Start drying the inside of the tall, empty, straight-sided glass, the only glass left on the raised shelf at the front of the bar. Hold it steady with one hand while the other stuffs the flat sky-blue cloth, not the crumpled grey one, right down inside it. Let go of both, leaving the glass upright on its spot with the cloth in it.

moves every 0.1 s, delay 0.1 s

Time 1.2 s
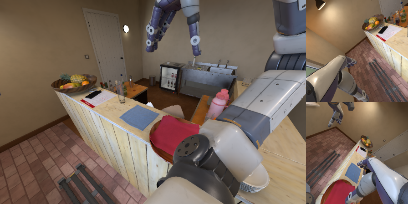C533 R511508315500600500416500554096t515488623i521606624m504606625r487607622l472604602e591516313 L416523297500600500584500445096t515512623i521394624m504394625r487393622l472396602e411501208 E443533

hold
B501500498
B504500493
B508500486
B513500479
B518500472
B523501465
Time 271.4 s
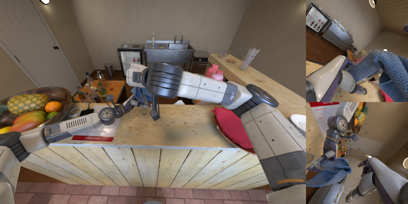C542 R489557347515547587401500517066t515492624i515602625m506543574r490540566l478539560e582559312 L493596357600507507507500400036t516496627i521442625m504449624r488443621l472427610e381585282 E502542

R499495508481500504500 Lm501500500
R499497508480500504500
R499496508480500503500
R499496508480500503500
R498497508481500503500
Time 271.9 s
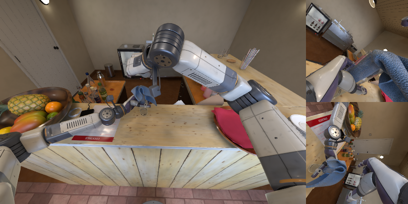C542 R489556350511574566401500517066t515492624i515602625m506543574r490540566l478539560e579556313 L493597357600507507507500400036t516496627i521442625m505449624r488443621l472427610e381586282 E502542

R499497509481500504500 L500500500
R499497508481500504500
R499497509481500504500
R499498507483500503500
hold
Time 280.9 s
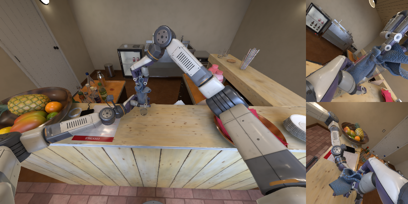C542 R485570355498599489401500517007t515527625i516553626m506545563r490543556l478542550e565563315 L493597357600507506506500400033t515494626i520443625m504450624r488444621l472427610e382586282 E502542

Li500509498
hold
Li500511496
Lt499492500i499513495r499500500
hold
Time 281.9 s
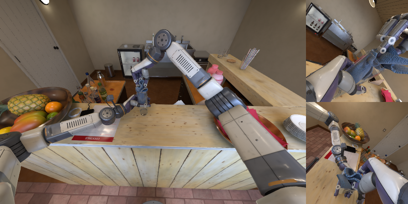C542 R485572355497599486401500517006t515527625i516553626m506545563r490543556l478542550e565565315 L493597357600507506506500400031t515493626i520442625m505450624r488443621l472427610e382586282 E502542

R500507499
R500507499
R500507499
R500506500
Li499509497m500502499r500501500
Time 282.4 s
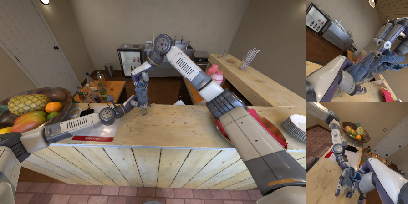C542 R485575354497599487401500517006t515527625i516553626m506545563r490543556l478542550e566566315 L493597357600507506506500400032t515494626i521444625m505450624r487443621l472427610e381586282 E502542

hold
hold
hold
R499501500t502524493i503481492m500500502r500500502l500499501
Rt501514497i501495497m500499506r500497503l501498505
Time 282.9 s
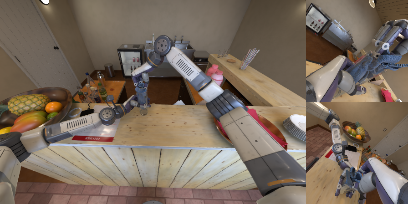C542 R485576354497599486401500517006t515528625i516553626m506545563r490543556l478542550e566567315 L493597357600507507507500400031t515494626i520444625m505451624r487444622l472427610e381586282 E502542

Rt500506499i498506499m500497509r500498506l501498507
Rt500505499i497508499m500499508r500499504l500499505
Rm500500503r500500503l500500502 Lt500491501r500502499
Rt501503499i499505499m500500502r500500502l500500502
Ri499505499m500501502r500500502
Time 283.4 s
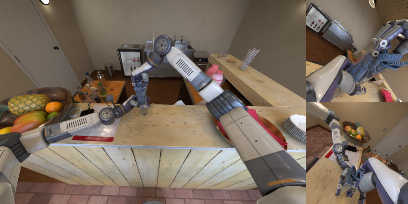C542 R485576354497599487401500517005t514531624i516559625m506543572r490541562l478539557e566566315 L493597357600507506506500400031t515494626i520444625m505451623r487444621l472427610e381586282 E502542

Rt502501500i499506500r500500502
Rr500500502l501500501
Rt502498500i499507500r500500502l501500501 Lm499500500r500501500
R500502500t502497500i498507500
R501501500t502494500i498510500
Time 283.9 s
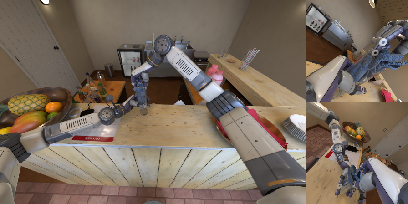C542 R485576354497599487401500517004t514533624i516561624m506544574r490541565l479539559e566566315 L493597357600507506506500400032t515494626i520444625m505451623r487444621l472427610e381586282 E502542

R502499501t502493500i498510501
R501497501t502488501i498514501
R500495501t502486501i498515502
R500492500t503483502i498519502
R500490499502500500500t503479501i498523501
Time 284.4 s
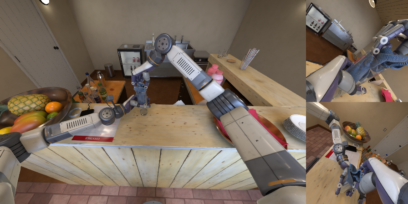C542 R486575354498599486401500517007t514531623i516563623m506544574r490541566l479539559e567566315 L493597357600507506506500400032t515494626i520444625m504451624r487444622l472427610e381586282 E502542

R500489498505500500500t503479501i498525501
R500490498507500499500t503472500i498532500
R500493499507500499500t502478500 Li500509497m501501499
R500494500507500499500t499493500i501523497
R501493500507500499500t497498501i501505500
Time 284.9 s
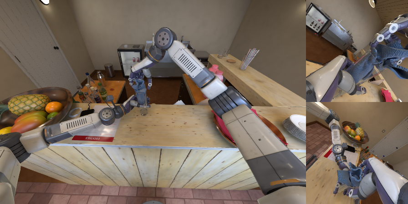C542 R486570354499600494401500517049t518504623i514593624m506544574r490541566l479539559e568563315 L493597357600507506506500400032t515494626i520444625m504451623r487444622l472427610e382586282 E502542

R500493500506500499500t498501501i501495502 L499500500500500500500
R499493499505500499500t499496501i501494503
R500494499505500499500t499495500i500497501
R500494500505500499500t500496500
hold
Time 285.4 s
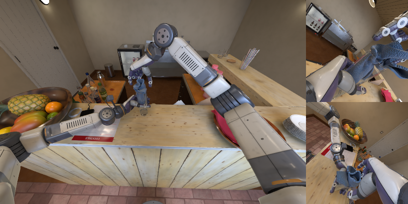C542 R486567354500600504401500517055t515500625i515595625m506544574r490541566l479539559e569561315 L493597357600507506506500400032t515494626i520444625m505451623r487444622l472427610e381586282 E502542

hold
Lt501491500r501502499
hold
hold
hold
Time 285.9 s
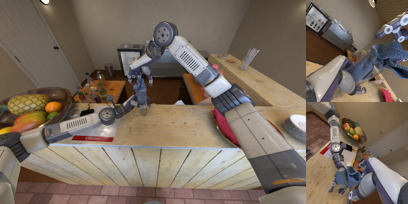C542 R486566354501600507401500517057t515498624i515595625m506544574r490541566l479539559e569561315 L493597357600507506506500400031t515493626i521444625m505451623r488445621l472427610e381586282 E502542

Lt501490500i500511497m500503500r500501500
R500499497501500499500t500502501i500496501
R499498493504500499500t500507501i500491501m500500498r500500499l500500499 L500500500
R499496489507500499500t500504500i500495500m500499500r500500501l500500501
R498496488508500498500t500502499
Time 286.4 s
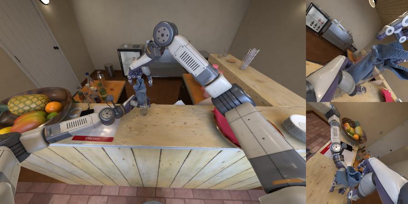C542 R486565353501600508401500517053t515500625i515592626m506544574r490541566l479539559e570561315 L493597357600507506506500400029t516493625i522445625m505453623r488445621l472427610e381586282 E502542

R499496489507500498500t500501499m500500501l500500501
Rt500501500i500497500
Ri500499500
Ri500501500
Rt500504500i500495500
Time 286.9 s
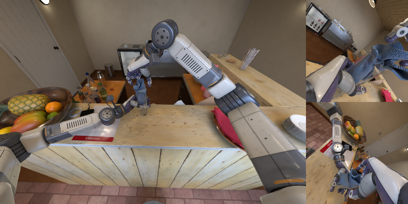C542 R486564349503598517401500517047t515504625i515588625m506544574r490541566l479539560e572560314 L493597357600507506506500400029t515493625i522445625m505453623r488445621l472427610e382586282 E502542

Ri500495500
Ri500495500
Rt500503500i500495500
Rt500503500i500495500
Rt500503500i500495500
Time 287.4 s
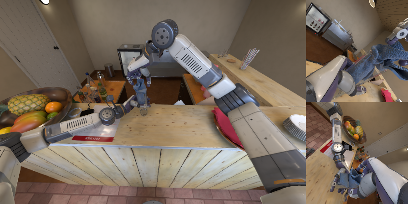C542 R486564349503598517401501517041t515508625i515583625m506544574r490541566l479539560e572560314 L493597357600507506506500400029t515493625i522445625m505453623r488445621l472427610e382586282 E502542

Rt500503500i500495500
Rt500504500i500495500
Rt500504500i500495500
Rt500504500i500495500
Rt500504500i500495500
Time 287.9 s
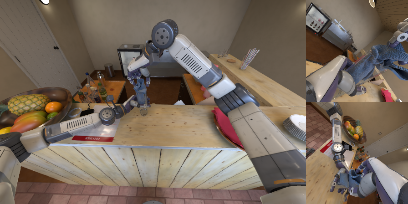C542 R486564349503598517401501517031t515513625i515575625m506544574r490541566l479539560e572560314 L493597357600507506506500400029t516493625i522445625m505453623r488445621l472427610e381586282 E502542

Rt500505500i500495500
Rt500505500i500495500 Lt501489500i499512496m500502499
Rt500505500i500495500
Rt500505500i500495500
Rt500505500i500495500 Li498510496r500501499
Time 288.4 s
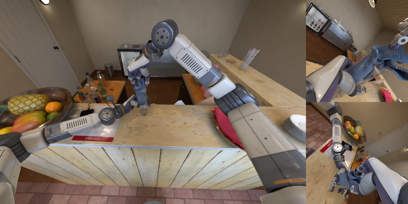C542 R486564349503598517401501517021t515519625i515567626m506544574r490541566l479539560e572560314 L493597357600507506506500400029t516493625i522445625m504454623r488446621l472427610e381586282 E502542

Rt499505500i500495500
Rt500505500i501494500
Rt500506500i501494500
Rt500506500i501494500
Rt500506500i501494500
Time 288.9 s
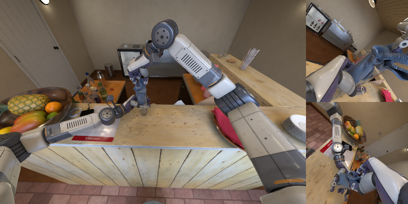C542 R486564349503598517401501517010t515527625i516559626m506544574r490541566l479539560e572560314 L493597357600507506506500400028t515493625i521446625m504454623r488446620l472427610e382586282 E502542

Rt500506500i501494500
Rt500506500i501494500
Rt500506500i501494499
Rt500507499i501493498
Rt500508499i500495498
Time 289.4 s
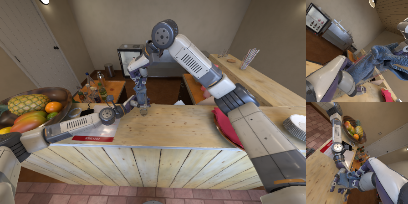C542 R486564349503598517401500517000t515534625i517552626m506544574r490541566l479539560e572560314 L493597357600507506506500400028t515493625i521446625m504454623r488446620l472427610e382586282 E502542

Rt500506498
Rt501515495i502487495m500500498r500500498l500500498
Rt502525491i504478490m500500497r500500497
Rt503529489i505475488m500500497l501500497
Rt502529489m500500497r500500497
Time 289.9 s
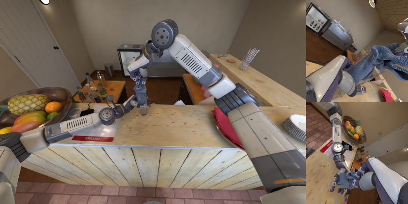C542 R486564349503598517401501517000t516534625i517551625m506544573r490541565l479539559e572560314 L493597357600507506506500400028t515493625i521446625m504454623r488446620l472427610e382586282 E502542

Rm500500497r500500497l501501497
Rm500500497r500500497
Rm500500497r500500497l500500498 Lm500502498r500499500
Rm500500497r500500497l500500498
Rm500500497l500500498
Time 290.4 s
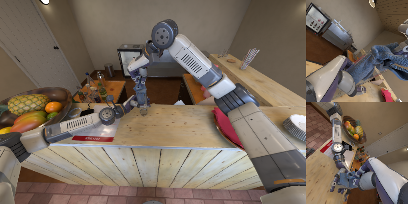C542 R486564349503598517401501517000t515536625i517552626m506544568r490541561l479540555e572560314 L493597357600507506506500400028t515493625i521446625m504454623r488446621l472427610e382586282 E502542

Rm500500497r500501497l500501498
Rm500500497l500501498
Rm500501498
R499500500r499501499l500501499
R498500503497500501500m500501499l500501499
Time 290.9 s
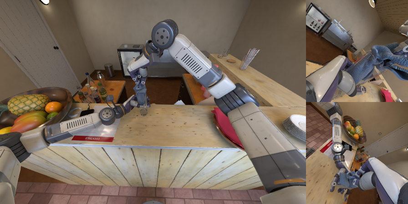C542 R486564349503598517401501517000t515536625i517552626m506544563r490541557l479541552e572560314 L493597357600507506506500400028t515493625i521446625m504454622r488445621l472427610e381586282 E502542

R498500506493500502500r499501499
R498501508491500502500r500501499
R498502509491500502500
R498503508491500502500
R499504507492500501500
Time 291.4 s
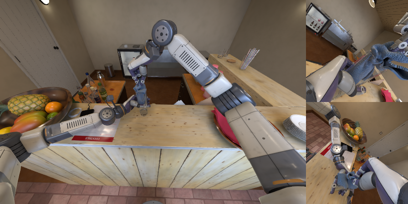C542 R485564352501600507401500517000t515536625i517552626m506545563r490543556l478542551e569560315 L493597357600507506506500400028t515493625i521446625m504454622r488445621l472427610e382586282 E502542

R499506505492500501500
R500507504493500501500
R500508504494500501500
R500508504495500501500
R500509502496500501500
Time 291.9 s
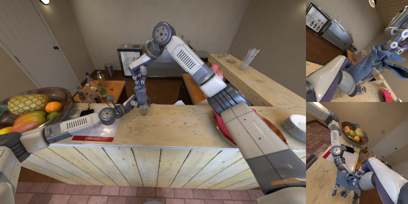C542 R485567354499600494401500517000t515536625i517552626m506545563r490543556l478542551e566561315 L493597357600507506506500400028t515493625i521446625m504454622r488445621l472427610e382586282 E502542

R500509501
R500508500499500500500
R500508500
R500505500499500500500
Lt500485500i500512497m500503501
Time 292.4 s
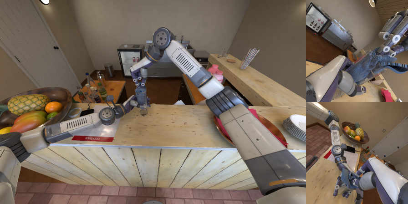C542 R484571354498599490401500517000t515536625i517552626m506545563r490543556l478542551e565564315 L493597357600507506506500400028t515493625i521446625m504454622r488445621l472427610e381586282 E502542

Lt501480498i499518495m500505500
hold
Lt501478498
hold
hold
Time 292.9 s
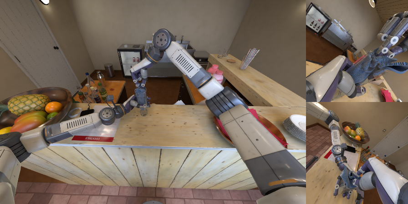C542 R485572354498599489401500517000t515536625i517552626m506545563r490543556l478542551e565564315 L493597357600507506506500400029t515493624i522442628m504456624r488445621l472427610e382586282 E502542

R500502500
R500504500501500500500
R500506500
R500506501501500500500
R500506501501500500500
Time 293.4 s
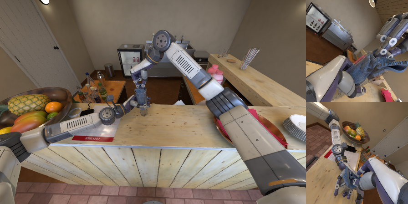C542 R485573354498599490401500517000t515536625i517552626m506545563r490543556l478542551e566565315 L493597357600507506506500400029t515493624i522442628m504456624r488445621l472427610e382586282 E502542

R500506500502500500500
R500506500
R500506500
R500506500501500500500
R500506500
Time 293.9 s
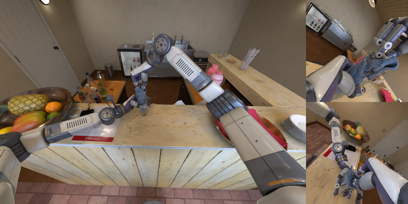C542 R485575354498600492401500517000t515536625i517552626m506545563r490543556l478542551e567567315 L493597357600507506506500400029t515493624i522442628m504456624r488445621l472427610e381586282 E502542

R500505500501500499500
R500503500
hold
hold
Rt502525490i504476489m500500501
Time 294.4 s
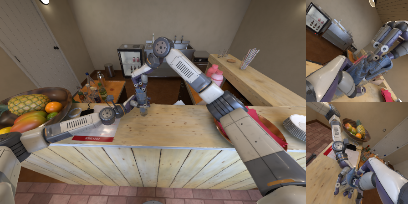C542 R485577354499600493401500517000t515536625i517552626m506545563r490543556l478542551e567568314 L493597357600507506506500400029t515493624i522442628m504456624r488445621l472427610e382586282 E502542

Rt501515494i502487494m500499505r500498502l501499503
Rt500503498i500502499m500498508r500498507l501497505
Rt500498499i499508500m500500506r500499506l501498507
Rt500497500m500500506r500499504
Rt500496500i499507499m500500505r500500502l500500504
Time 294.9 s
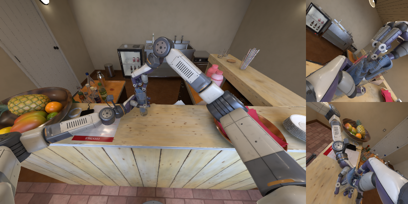C542 R485577354499600493401500517000t515537624i516555625m506544570r490541561l479539556e567568314 L493597357600507506506500400029t515493624i522442628m504456624r488445621l472427610e381586282 E502542

Rt500495501i499508500r500500502l500500502
Rt500494501r500500502
Rt499493501i498510501r500500502
R500502500t499492501i498511502r500500502
Rt500490501i498513502
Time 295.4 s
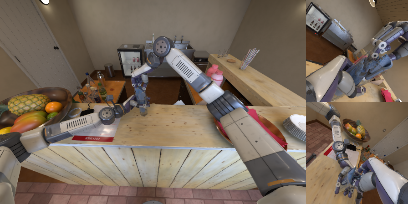C542 R485577354499600493401500516000t515536623i517556623m506544574r490540565l479539559e567568314 L493597357600507506506499400029t515493624i522442628m504456624r488445621l472427610e381586282 E502542

R501502500t500490502i498514503
R500501500t499487502i497516503
R500499501t499486502i497517503
R500497501t499484502i497519502
R500495501t499484502i497520502
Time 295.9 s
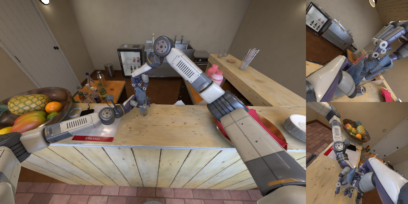C542 R485576354499600493401500516001t515535623i516558624m507544575r490540566l479539560e567567314 L493597357600507506506499400029t515493624i522442628m504456624r488445621l472427610e381586282 E502542

R501495500t499482501i497521501
R501493500t499482501
R500493500t499478500i498523500 Lt500478499i498523492
R499491501t498478501i498523500
R499492500t498475500i499527499
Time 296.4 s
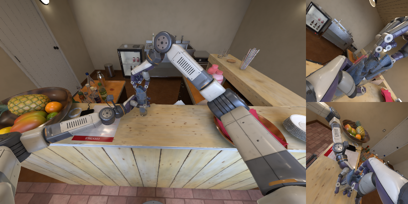C542 R486573354499600493401500517015t516526623i515568625m507544575r490540566l479539560e567565315 L493597357600507506506499400029t516493624i523441628m504457623r488445621l472427610e381586282 E502542

R500493500t499490500i500506500
R500490500500502501500t501501500i502496501e503493500
R501488501501505503500t501507500i501490501
R501486500502509504500t501502500i501498500
R501486500502510505500i500501500
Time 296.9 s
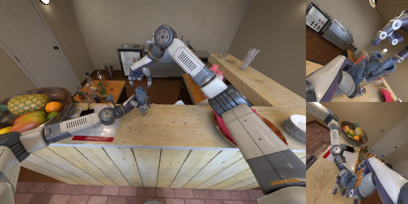C542 R486568354498600494402499519041t515508624i515585625m506544575r490540566l479539560e568562315 L493597357600507506506499400030t514494624i529442628m504456624r488445621l472427610e381585282 E502542

R500486500502511505500t500493500i500507500
R499487502502511505500i500506500
R497488504503512505500t500492500i500508500
R495490506503513506500
R493491507503515507500t500492500i500507500
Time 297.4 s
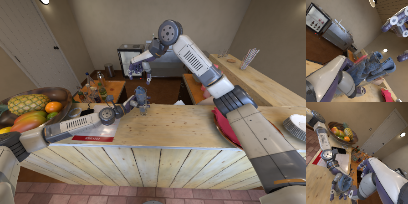C542 R485561355489599499408490537050t515502624i515591625m506544575r490540566l479539560e572562314 L493597357600507506506499400030t514494624i529442628m504456624r488445621l472427610e381585282 E502542

R491492508503516507500
R490492509503516507500t500493500i500507499
R490492509503516507500
R490492509503516507500t500494499i500507499
R490493509504516507500
